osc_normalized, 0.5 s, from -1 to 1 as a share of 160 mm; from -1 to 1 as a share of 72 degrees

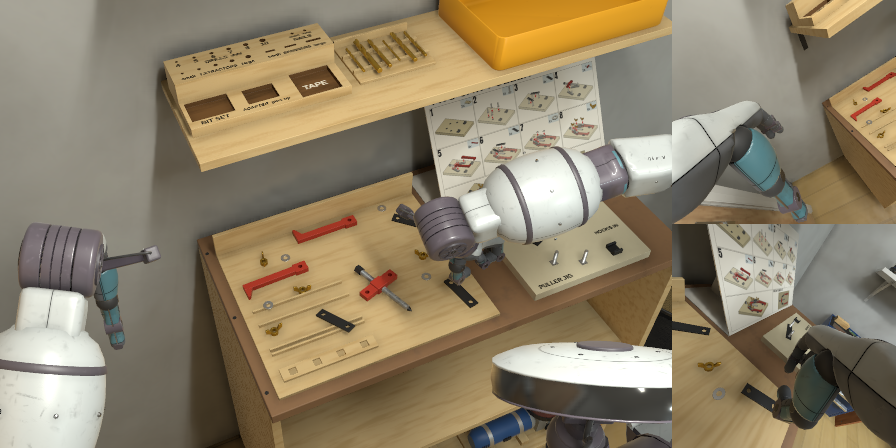R 636 -158 77, 1 -4 -100, 25 -97 5, 13, tips 24 35 134, 26 82 136, 9 54 92. L 643 495 317, 0 0 -100, -100 0 0, 119, tips 22 14 152, 30 -130 154, 6 -130 154. Base. Camera -136 444 1195, 64 -26 -72, -40 -92 -2

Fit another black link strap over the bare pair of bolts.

[-0.018, 0.048, -0.145, -0.003, 0.000, -0.046, 0.78, 0.000, 0.000, 0.000, 0.000, 0.000, 0.000, 0.000, 0.000, 0.000, 0.000, 0.000, 0.000, 0.000, 0.000, 0.000, -1.00, 0.000, 0.000, 0.000, 0.000, 0.000, 0.000, 0.000, 0.000, 0.000, 0.000, 0.000, 0.000]
